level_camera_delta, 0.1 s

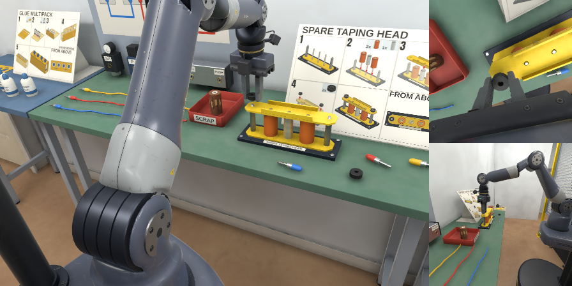R 67 433 870, 0 100 -1, 81 0 -59, 28. Camera 565, -5 56 83, 100 9 0

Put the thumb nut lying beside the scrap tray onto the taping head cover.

R498509500500500500472
